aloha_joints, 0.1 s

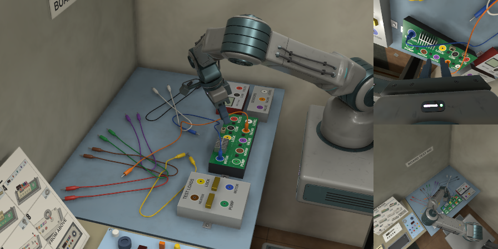R joints -40 60 -64 119 50 63 94, 418 -72 131, -34 -4 -94, 49 -86 -14, 22. Torso joints 607. Base. Camera 215 1172 1008, 21 -78 -58, -96 -26 1
[-0.699, 1.052, -1.118, 2.069, 0.875, 1.100, 1.649, 0.20, 0.607, 0.000, 0.000, 0.000]

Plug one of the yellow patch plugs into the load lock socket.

[-0.699, 1.052, -1.131, 2.065, 0.955, 1.131, 1.755, 0.20, 0.606, 0.000, 0.000, 0.000]
